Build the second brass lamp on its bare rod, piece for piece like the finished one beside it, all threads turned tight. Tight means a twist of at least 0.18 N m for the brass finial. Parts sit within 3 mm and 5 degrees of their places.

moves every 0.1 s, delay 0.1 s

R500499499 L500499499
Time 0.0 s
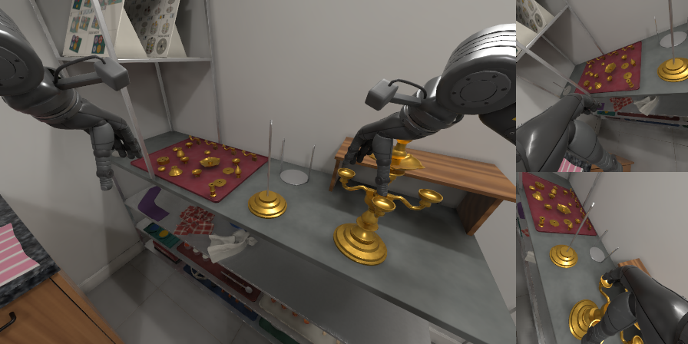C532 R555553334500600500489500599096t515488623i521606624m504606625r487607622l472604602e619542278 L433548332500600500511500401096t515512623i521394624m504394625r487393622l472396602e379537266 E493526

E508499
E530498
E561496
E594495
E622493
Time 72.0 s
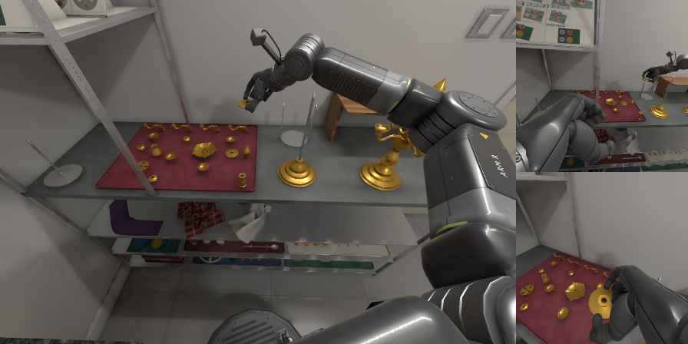C546 R496567386443582494490500599030t515516610i516578610m506545563r490542556l478542552e592546320 L400551277564571528520520404040t515480624i521426625m504426625r488425622l473423609e380545166 E482545

R549475499500503500500
R548476499500503500500
R546480498500503500500
R541487499500503500500
R537495499499503500500t502518495r500501499l500500499
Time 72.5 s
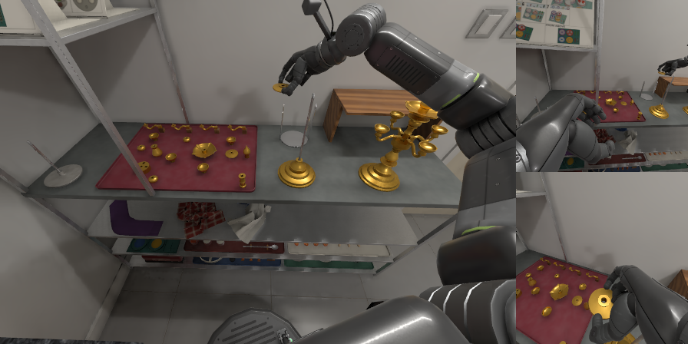C546 R521555385443582499496499600030t515516610i516578610m506545563r490542556l478542552e605545311 L400551277564571528520520404040t515480624i521426625m504426625r488425622l473423609e380545166 E482545

R534501499499502500500
R532504500500502499500
R526504500500502499500e513501486
R518503500
R510501500
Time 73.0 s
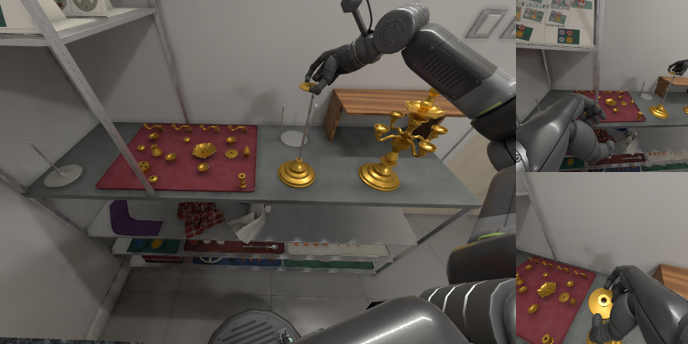C546 R537556384443582500500500600030t516516610i516578610m506545563r490543556l478542551e612547303 L400551277564572528520520404040t515480624i521426625m504426625r488425622l473423609e379545166 E482545

hold
hold
hold
hold
hold
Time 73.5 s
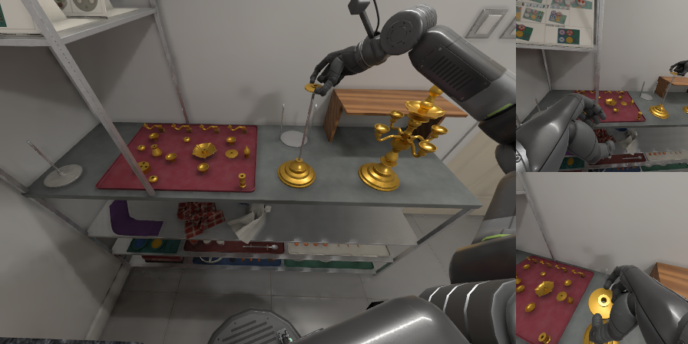C546 R538556384443582500500500600030t516516610i516578610m506545563r490543556l478542551e612547303 L400551277564572528520520404040t515480624i521426625m504426625r488425622l473423609e380545166 E482545

R499500501
hold
R499500501
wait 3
R500500499
R500501498500500498500
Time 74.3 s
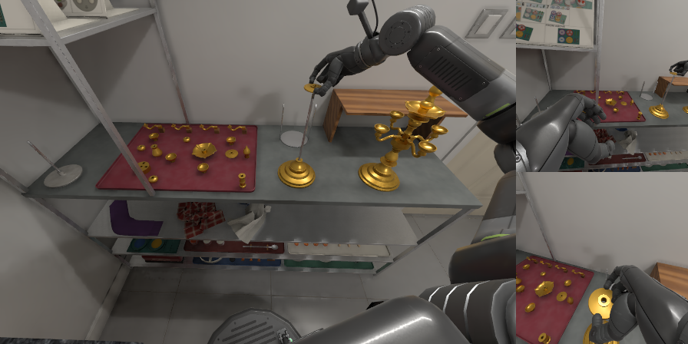C546 R538556384443582500500500600030t516516610i516578610m506545563r490543556l478542551e612547303 L400551277564572528520520404040t515480624i521426625m504426625r488425622l473423609e380545166 E482545

R500501498
R499502498500500498500
R500504499
R500505500
R500505501
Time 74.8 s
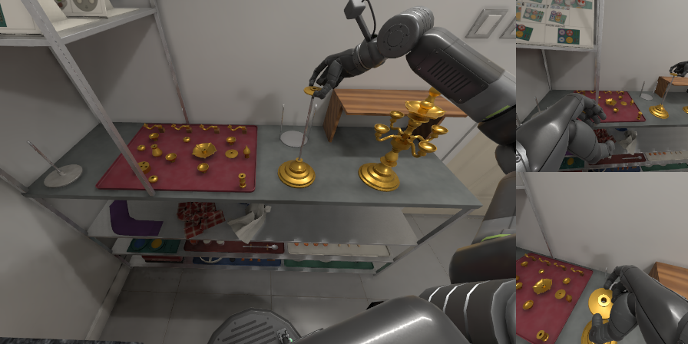C546 R538558383446584500500500600030t516516610i516578610m506545563r490543556l478542551e613547303 L400551277564572528520520404040t515480624i521426625m504426625r488425622l473423609e380545166 E482545

R500503501
hold
hold
R500505500
R500512500
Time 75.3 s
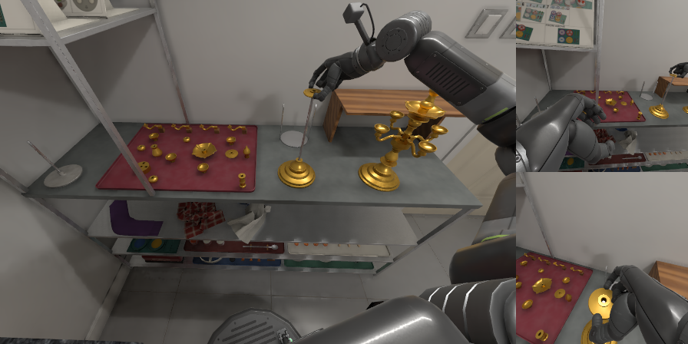C546 R538560383445584500500500600030t516516610i516578610m506545563r490543556l478542551e613548303 L400551277564572528520520404040t515480624i521426625m504426625r488425622l473423609e380545166 E482545

R500524501
R500533501
R500539501
R500540500
R500541500
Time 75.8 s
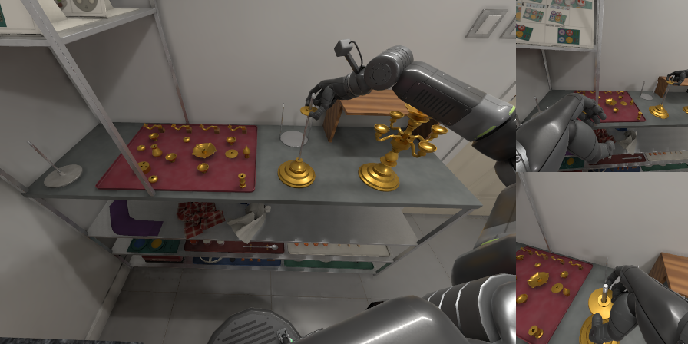C546 R538577383446584500500500600030t516516610i516578610m506545563r490543556l478542551e615553300 L400551277564572528520520404040t515480624i521426625m504426625r488425622l473423609e379545166 E482545

R500542500t503518495
R500542501e501506499
R500542501e500504500
R500540501e499506501
R499541500e498509502
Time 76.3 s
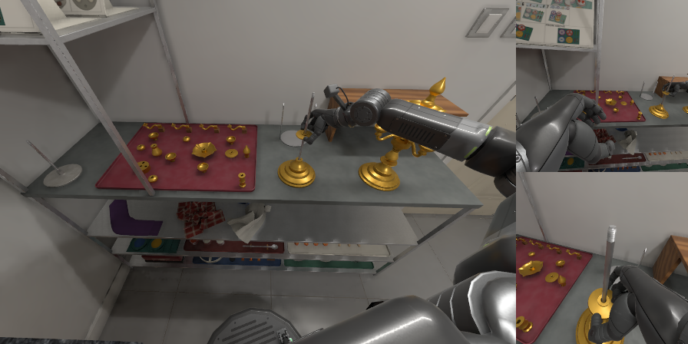C546 R538599383445584500500500600030t517516610i516578610m506545563r490543556l478542551e616556299 L400551277564572528520520404040t515480624i521426625m504426625r488425622l473423609e379545166 E482545

R499542500
R499540501
R500533501
R500525500
R499515500
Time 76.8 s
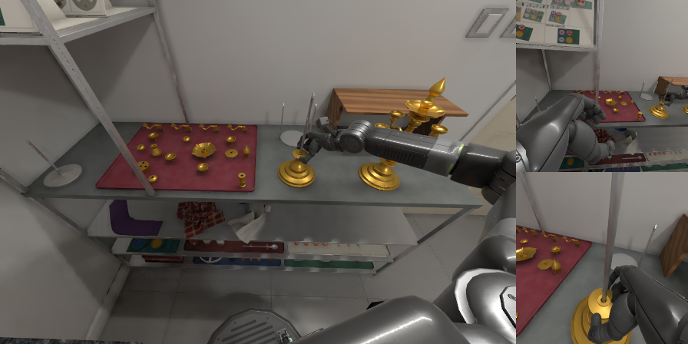C546 R538618383445584500500500600030t518516610i516578610m506545563r490543556l478542551e614561300 L400551277564572528520520404040t515480624i521426625m504426625r488425622l473423609e379545166 E482545

R499510500t500514497i501487496
Rt500505499i500495499
R500501501t500499501i500500501
R500500501t500498503i500501503
Rt499498503i500502504
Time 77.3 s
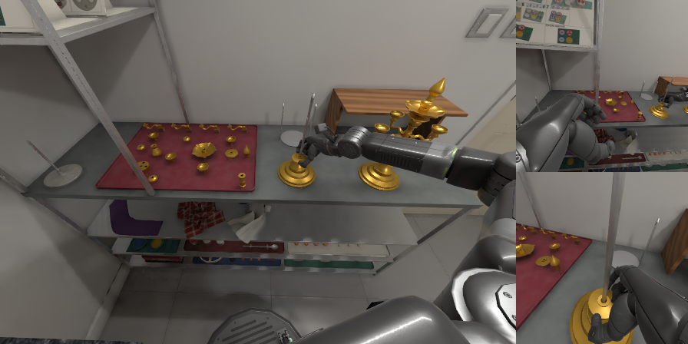C546 R538621384445584501500500600033t517514611i516579612m506545563r490543556l478542551e614562301 L400551277564572528520520404040t515480624i521426625m504426625r488425622l473423609e379545167 E482545

Rt500497505i500503505
Rt500495507i501504507m500499502r500499502l500499501
Rt497495507i500506507m500499505
Rt498496503i499504503m500500506r500500505l501498505
Rm500500506r500499504l501499504
Rm500500506r500497504l501498504
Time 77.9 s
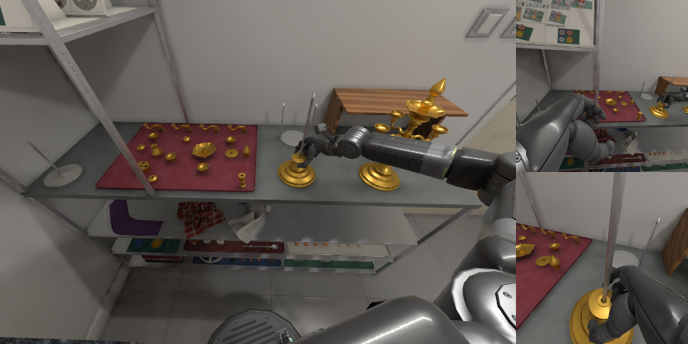C546 R538621383446584500500500600043t515508619i515586621m506544568r490542559l478540554e614562301 L400551277564572528520520404040t515480624i521426625m504426625r488425622l473423609e380545166 E482545

Ri500500499m500499505r500499505l501499504
Rr500500505l501500504
hold
hold
R504497500
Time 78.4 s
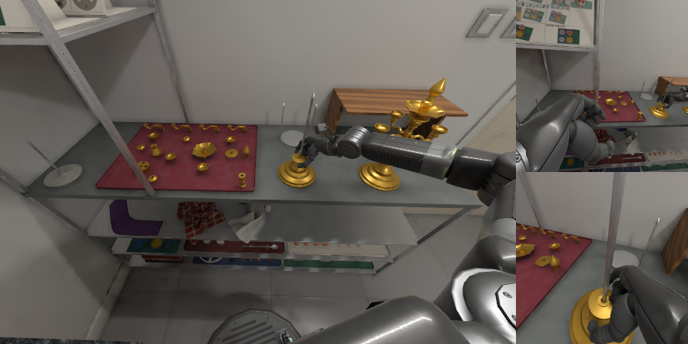C546 R538621383445584500500500600043t515507619i515586619m506544574r490541566l479539559e614562301 L400551277564572528520520404040t515480624i521426625m504426625r488425622l473423609e379545166 E482545

R510493500
R518487501
R523482500
R526479494500500499500
R524478486500498498500
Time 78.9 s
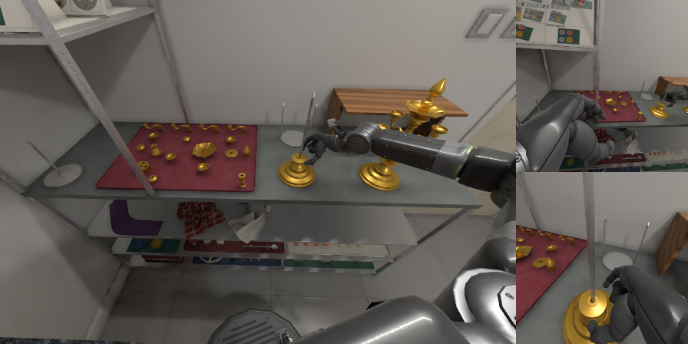C546 R546615383446584501501500600043t515507619i515586619m506544574r490541566l479539559e619559295 L400551277564572528520520404040t515480624i521426625m504426625r488425622l473423609e379545166 E482545

R522476474500496497500
R520473464500495495500
R520472459500495494500
R520472458501494495500
R521472458501493495500
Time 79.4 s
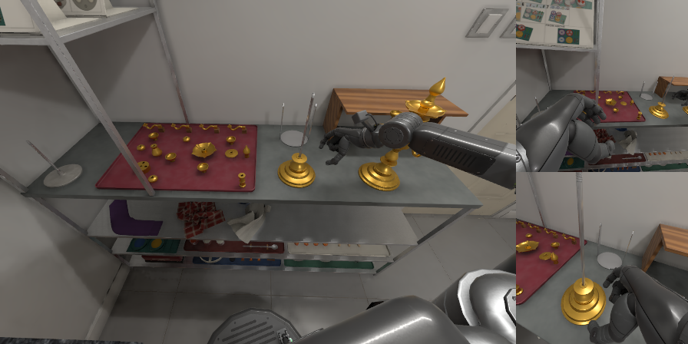C546 R558602366453588498494499600043t515507619i515586619m506544574r490541566l479539559e628553276 L400551277564571528520520404040t515480624i521426625m504426625r488425622l473423609e379545167 E482545

R521473458500494494500
R521472458500494494500
R520471459500494495500e506499458
R520472459500494495500
R520472458500494494500
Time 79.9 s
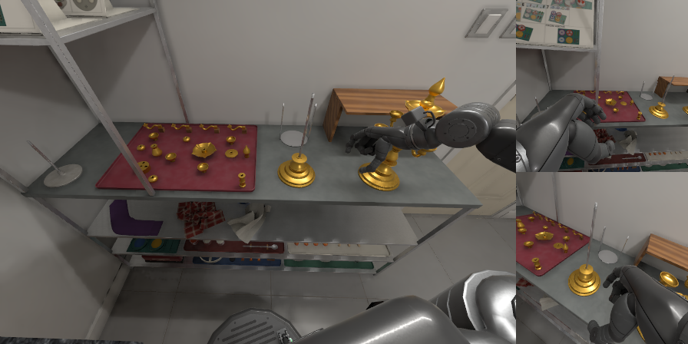C546 R570587343462592495483498599043t515507619i515586619m506544574r490541566l479539559e632552253 L400551278564571528520520404040t515480624i521426625m504426625r488425622l473423609e379545167 E482545

R521472458500494494500
R521472459500493494500
R519474462500494495500e496508467
R517475465500495495500e495508473
R513482474499496496500e496505482
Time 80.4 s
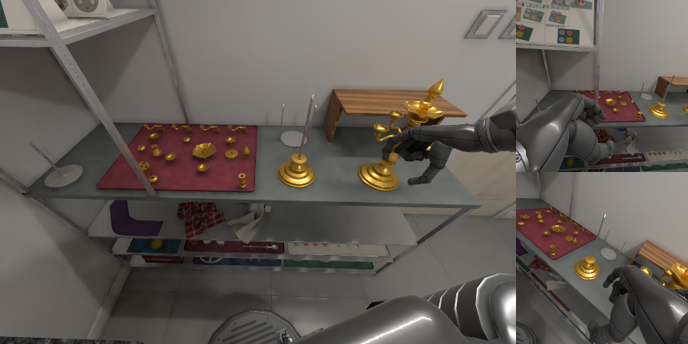C546 R581574322472596494473498596043t515507619i515586619m506544574r490541566l479539559e631554234 L400551278564572528520520404040t515480624i521426625m504426625r488425622l473423609e379545167 E482545

R508489484499497498500
R504494494
hold
hold
hold
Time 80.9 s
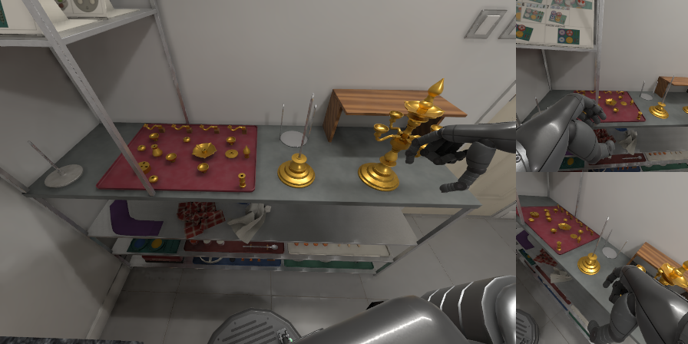C546 R584569315475597493470499595043t515507619i515586619m506544574r490541566l479539559e630555231 L400551278564572528520520404040t515480624i521426625m504426625r488425622l473423609e379545167 E482545

hold
Re501510503
Re501517509 Le500503500
Re501519511 Le500503500
Re500518511
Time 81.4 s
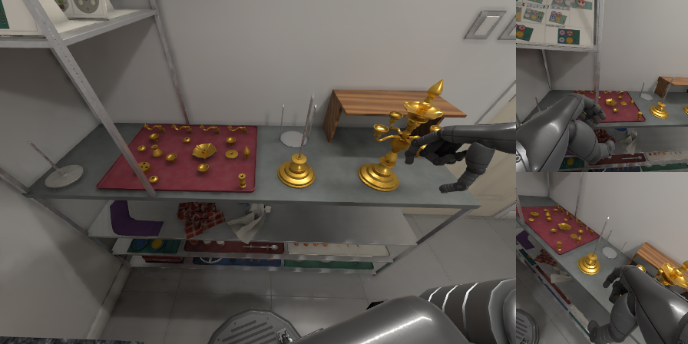C546 R584569315475596492470500595043t515507619i515586619m506544574r490541566l479539559e630560234 L400551278564571528520520404040t515480624i521426625m504426625r488425622l473423609e379546168 E482545

Re500519510
hold
hold
hold
B500500501
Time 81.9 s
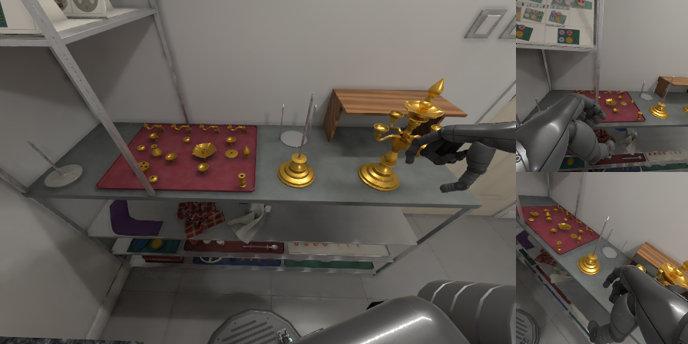C546 R584569315475596492470500595043t515507619i515586619m506544574r490541566l479539559e630565237 L400551278564572528520520404040t515480624i521426625m504426625r488425622l473423609e379546167 E482545

B500500506
B500500514
B500500523
B500500530
B500500538
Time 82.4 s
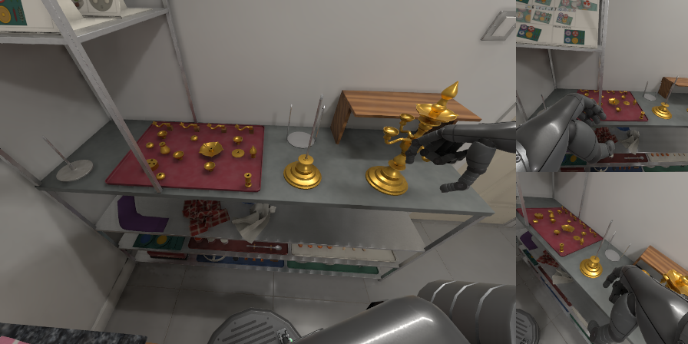C546 R584569315475597492470500595043t515507619i515586619m506544574r490541566l479539559e631565237 L400551278564572528520520404040t515480624i521426625m504426625r488425622l473423609e379546167 E482545

B500499545
B500499552
B500500557
B500500562
B500499568
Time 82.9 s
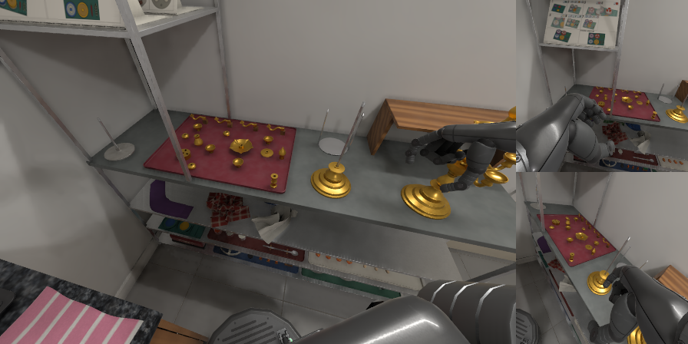C546 R584569315475596492470500595043t515507619i515586619m506544574r490541566l479539559e630565237 L400551278564572528520520404040t515480624i521426625m504426625r488425622l473423609e379546167 E482545

B500499572
B500500576
B500500579
B500499581
B500499582
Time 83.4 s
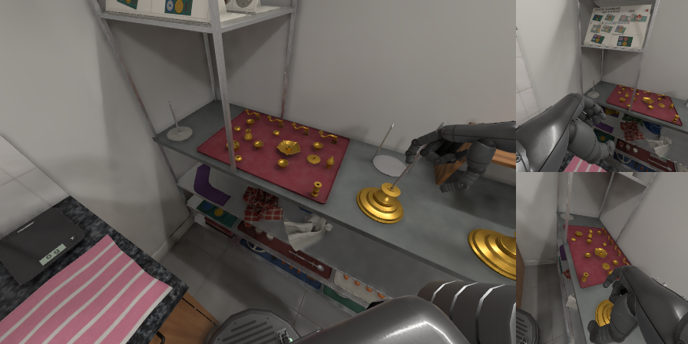C546 R584569315475597492470500595043t515507619i515586619m506544574r490541566l479539559e631565237 L400551278564571528520520404040t515480624i521426625m504426625r488425622l473423609e379546168 E482545

B500500583
B500500583
B500499582
B500499579
B500500578
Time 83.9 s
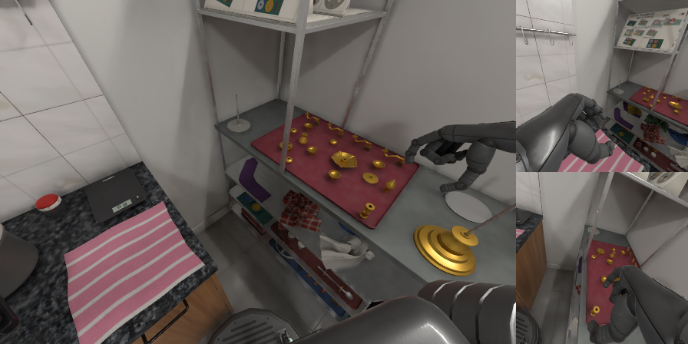C546 R584569315475597492470500595043t515507619i515586619m506544574r490541566l479539559e631565237 L400551278564571528520520404040t515480624i521426625m504426625r488425622l473423609e379546168 E482545

B500500575
B500499570
B500499566
B500500560
B500500554
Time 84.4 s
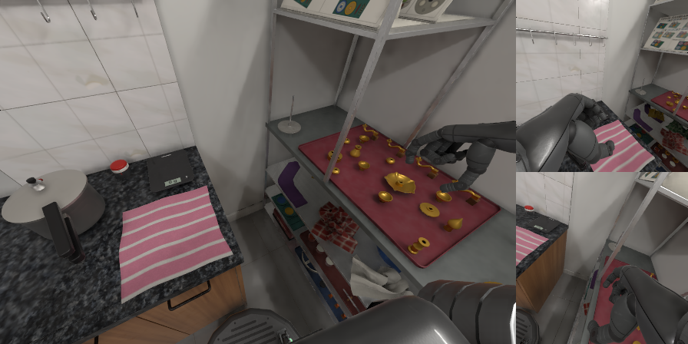C546 R584569315475596492470500595043t515507619i515586619m506544574r490541566l479539559e630565237 L400551278564572528520520404040t515480624i521426625m504426625r488425622l473423609e379546167 E482545

B500500548
B500500542
B500500534
B500499526
B500500518
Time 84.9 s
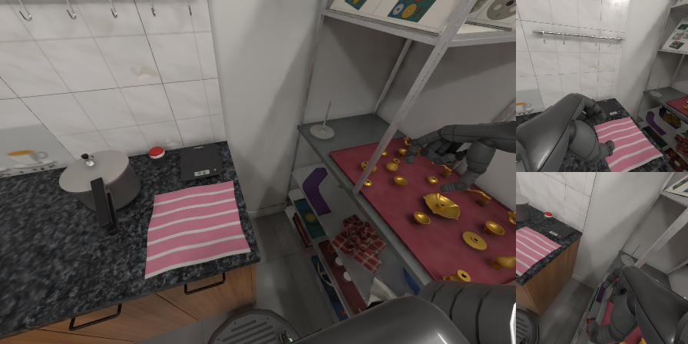C546 R584569315475597492470500595043t515507619i515586619m506544574r490541566l479539559e631565237 L400551278564571528520520404040t515480624i521426625m504426625r488425622l473423609e379546167 E482545

B500500510
hold
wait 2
Ri500501501
Rt501497502i500505503
Rt501491505i500511505
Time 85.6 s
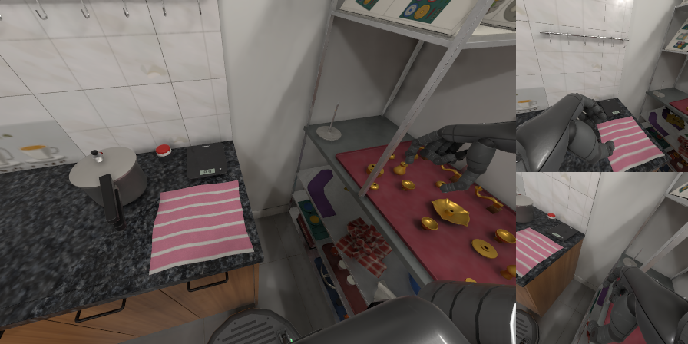C546 R584569315475597492470500595044t515506619i515588621m506544574r490541566l479539559e630565237 L400551278564572528520520404040t515480624i521426625m504426625r488425622l473423609e379546167 E482545

Rt497485505i500515504
Rt497486502i500513501
Rt501491499
Rt502495499
hold
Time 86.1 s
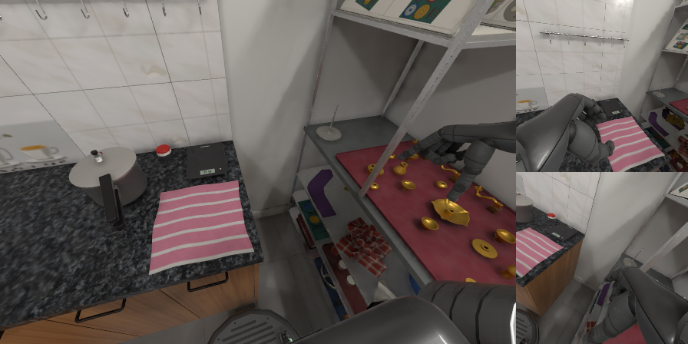C546 R584569315475597492470500595070t515489623i515604624m506544574r490541566l479539559e630565237 L400551278564572528520520404040t515480624i521426625m504426625r488425622l473423609e379546167 E482545

Rt500499500
Rt500504501i500499500
R504500503500501500500t500511502i500494501
R510501505500503501500t500511501i500489501
R522502509500506501500t500513500i500491499
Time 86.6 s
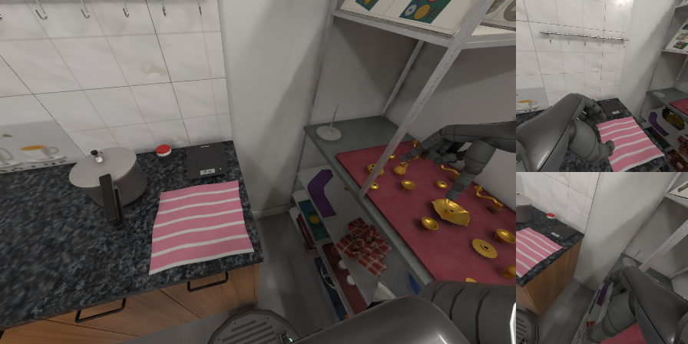C546 R586569316474596493472499596058t515497625i515595627m506544574r490541566l479539559e630565236 L400551278564572528520520404040t515480624i521426625m504426625r488425622l473423609e379546167 E482545

R535503513500509502500t500511500i500495499
R545504517500511503500t500512500i500493499e498504495
R549505518501512503500t500513500i500489500 Le501500499
R551506519501513503500t500511500i500489500
R552506519500513503500t500509500i500489500
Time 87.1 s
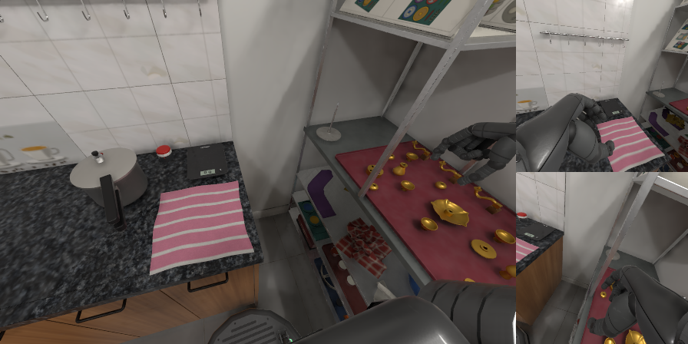C546 R609572324468595499491498600032t515515624i515580625m506544574r490541566l479539559e630567234 L400551278564572528520520404040t515480624i521426625m504426625r488425622l473423609e379546167 E482545

R552504520500514502500t500506499i501492499m500500499r500500499l500500499
R551505520501514502500t500498500i500498500m499500500r500499500l500499500
R551506519501513502500t500498500i500499500l500500501
R551506520501513503500t501509499i501489499m500500499r500500499l500500499
R548509523500515503500t500502500i500499500m500500501r500501500l500501500
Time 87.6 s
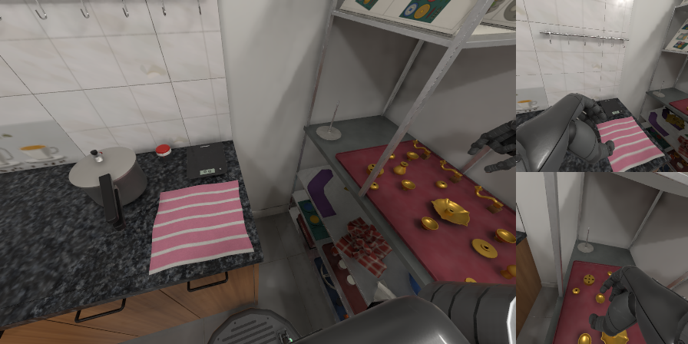C546 R637575334463593508516497599023t515520624i515572625m506543573r490540566l479539560e631563239 L400551278564572528520520404040t515480624i521426625m504426625r488425622l473423609e379546167 E482545

R543514527500516503500t500507499i500494499m501500500
R534523532501517503500t499497501i499505501m500500501r500500501l500500501e502500520
R521530536501516503500
R507536538501516503500
R497539538501515502500
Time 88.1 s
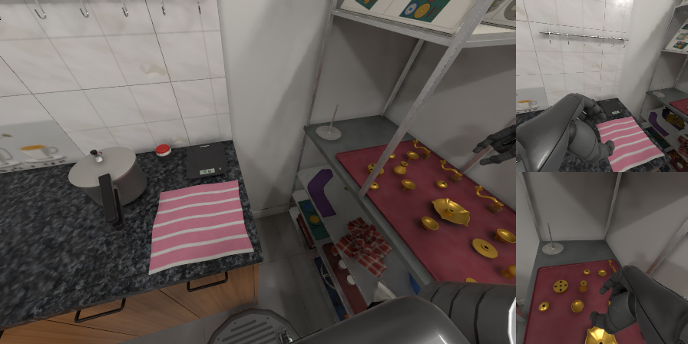C546 R652588350461590519543499590022t515521625i515573626m506543574r490540566l478539560e632562249 L400551278564572528520520404040t515480624i521426625m504426625r488425622l473423609e379546167 E482545

R490539537501514502500
R488538537501512502500
R489532533501509502500
R491523527501505501500
R492517522
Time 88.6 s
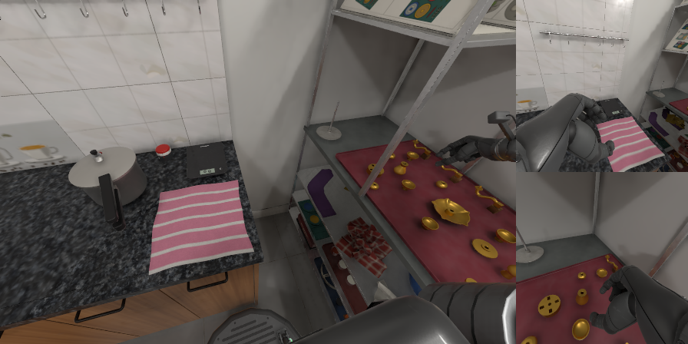C546 R649606367462588527559500581022t515521625i515573626m506543574r490540566l478539560e631559259 L400551278564572528520520404040t515480624i521426625m504426625r488425622l473423609e379546167 E482545

R493514520
R492516524
R491520530
R492519529
R494514521
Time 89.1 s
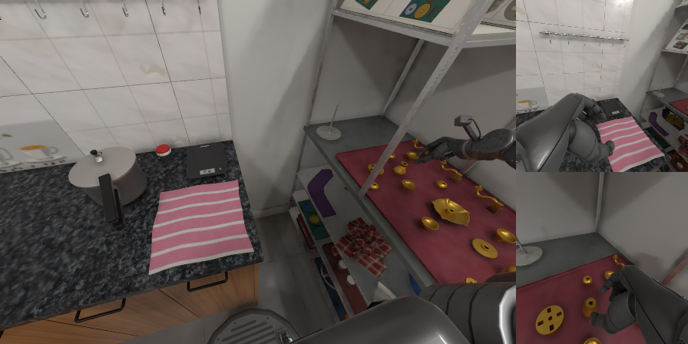C546 R645616380462588528559500581022t515521625i515573626m506543574r490540566l478539560e628556274 L400551277564572528520520404040t515480624i521426625m504426625r488425622l473423609e379546167 E482545

R497507511
R499502504
hold
hold
hold
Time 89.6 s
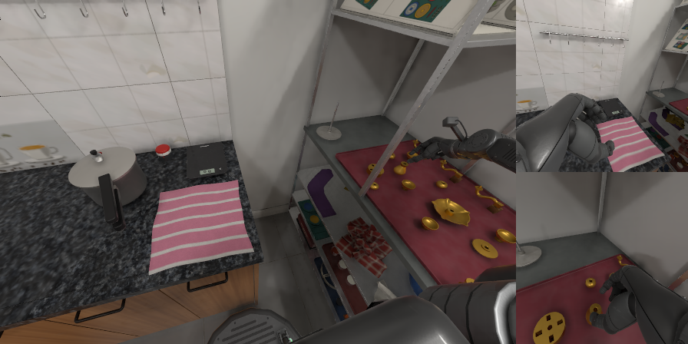C546 R645618383462588528559500581022t515521625i515573626m506543574r490540566l478539560e627556278 L400551277564572528520520404040t515480624i521426625m504426625r488425622l473423609e379546167 E482545

hold
R498499501
R497499501
hold
hold
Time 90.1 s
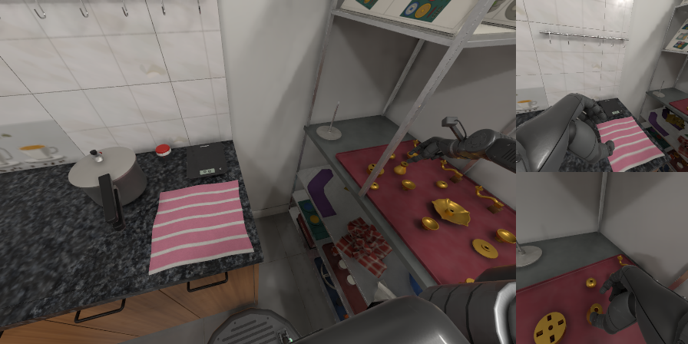C546 R644618383462588528559500581022t515521625i515573626m506543574r490540566l478539560e627556278 L400551277564572528520520404040t515480624i521426625m504426625r488425622l473423609e379546167 E482545

R499500501
R499504501
R498509501
R498516500
R498521500
R499520501
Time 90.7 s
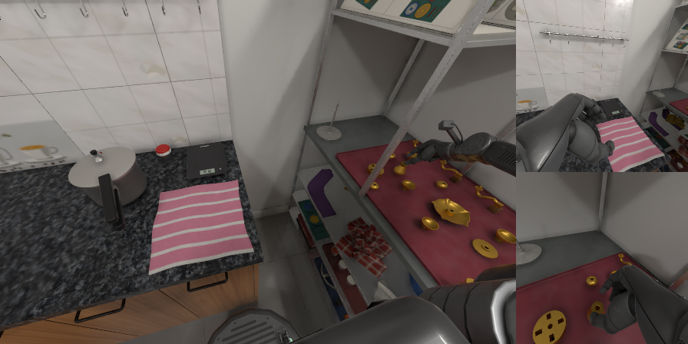C546 R644623383462588528559500581022t515521625i515573626m506543574r490540566l478539560e626556280 L400551277564572528520520404040t515480624i521426625m504426625r488425622l473423609e379546167 E482545

R499517501
R499509500
R499503500
hold
Rt500505500i500496500
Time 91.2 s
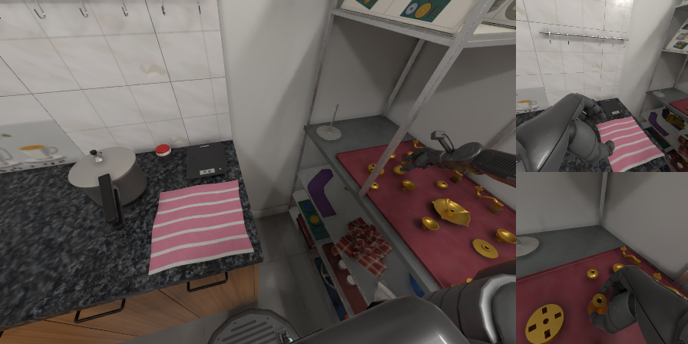C546 R644629383462588528559500581022t515521625i515573626m506543574r490540566l478539560e626556282 L400551277564572528520520404040t515480624i521426625m504426625r488425622l473423609e379546167 E482545

Rt500507500i500493500
Rt500507500
Rt500506500i500493500
Rt500506500i500493500
Rt500503500i500493500
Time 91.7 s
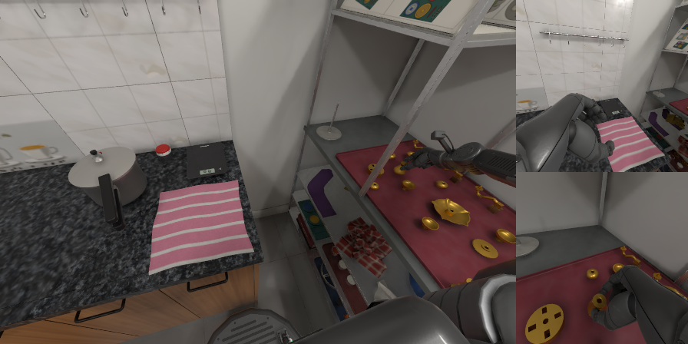C546 R644629383462588528559500581011t515528625i515565626m506543574r490540566l478539560e626556282 L400551277564572528520520404040t515480624i521426625m504426625r488425622l473423609e379546167 E482545

Rt500500499
Rt500507498i501493498r500500499l501500499
Rt501514496i502488496m500500497r500500497l501500497
Rt502518495i503485494
Rm500500497r500500497l501500497
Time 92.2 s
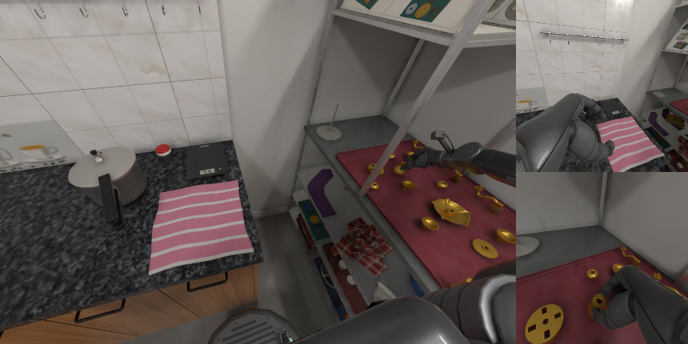C546 R644629383462588528559500581008t515530625i515561626m506544573r490540564l479539558e625556282 L400551277564572528520520404040t515480624i521426625m504426625r488425622l473423609e379546167 E482545

Rm500500497r500500497l501500497
Rt502516495m500500497r500500497
Rm500500497r500500497l500500498
Rm500500497r500500497l500500498
R499498501
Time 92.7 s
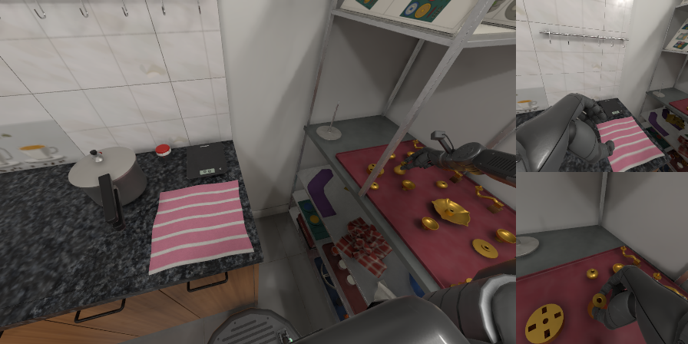C546 R644629383462588528559500581007t515531624i516561626m506544568r491540560l479539554e625556282 L400551277564572528520520404040t515480624i521426625m504426625r488425622l473423609e379546167 E482545

R499493501m500500497r500501498l500501498
R499486501
R499478501t502515496m500500497r499501498
R498471500
R499463498m500501498r499501499l500501499
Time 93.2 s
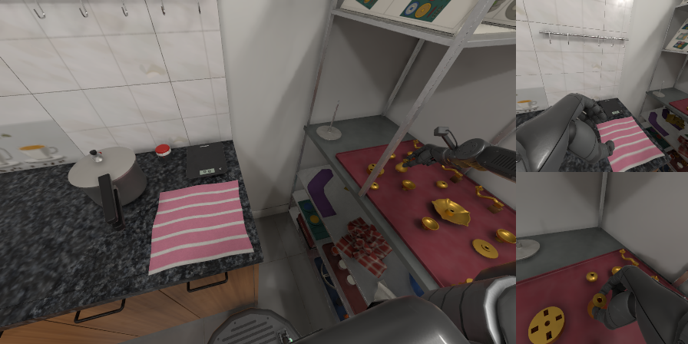C546 R644623383462588528559500581007t515531624i516562626m506544564r490541557l479540552e627556278 L400551277564572528520520404040t515480624i521426625m504426625r488425622l473423609e379546167 E482545

R501458494
R503463484
R506472472r500502499
R508479461500499500500
R510479456501497500500
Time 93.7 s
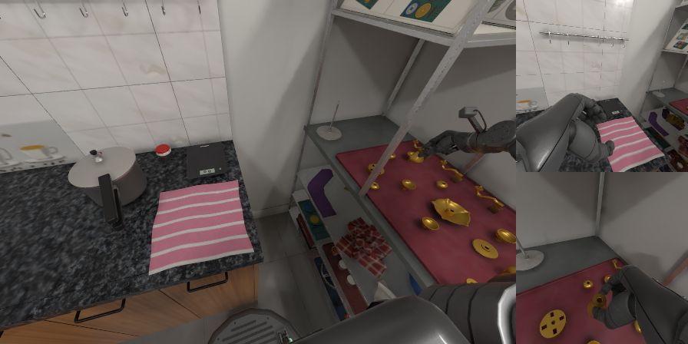C546 R646606374462588528559500580007t515531624i516562626m506545563r490543556l478541551e631558263 L400551277564572528520520404040t515480624i521426625m504426625r488425622l473423609e379546167 E482545

R510473456501493500500
R509466460500490500500
R507461464499487500500
R504459466499486500500
R496460467500485500500
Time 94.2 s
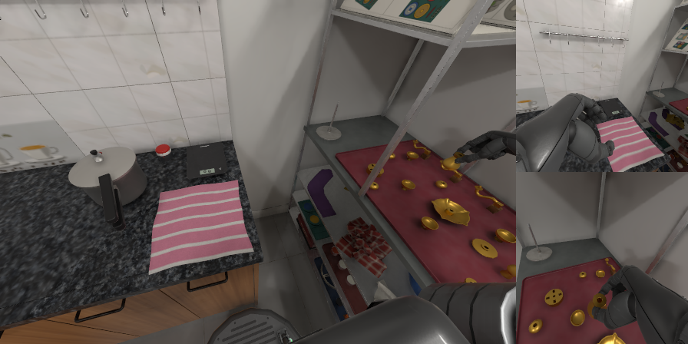C546 R651590352459589523546499589007t515531624i516562626m506545563r490543556l478541551e632561247 L400551278564572528520520404040t515480624i521426625m504426625r488425622l473423609e379546167 E482545

R487464466500483501500
R473471469500483501500
R461478473500483501500t503515495
R452485478500484500500e497508483
R448491481500485500500
